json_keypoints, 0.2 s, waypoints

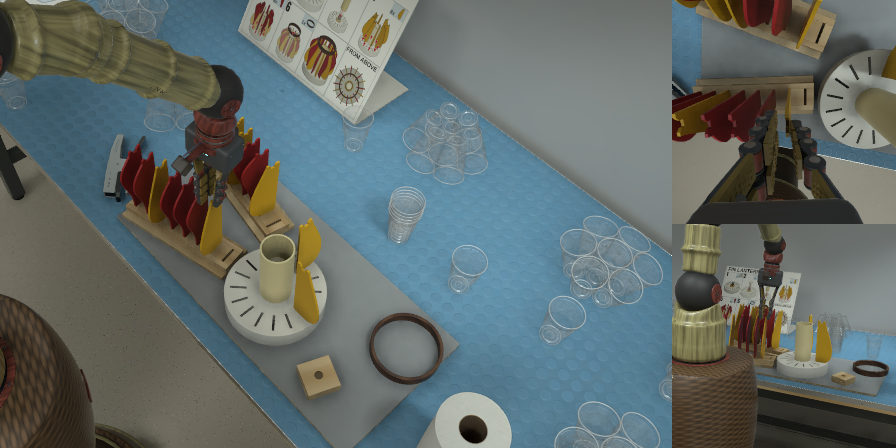R 521 181 1052, -5 8 -100, 51 -85 -9, 14. Base. Camera 293 -598 2096, 32 49 -81, 90 -44 9
{"arm": {"points": [527.6, 171.5, 1171.1, 512.4, 195.0, 1053.2, 529.9, 166.0, 1050.1]}, "base": [0.0, 0.0, 0.000]}

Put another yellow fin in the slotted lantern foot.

{"arm": {"points": [523.7, 179.7, 1167.2, 513.6, 195.2, 1047.4, 531.2, 166.1, 1047.0]}, "base": [-0.1, 0.0, 0.000]}
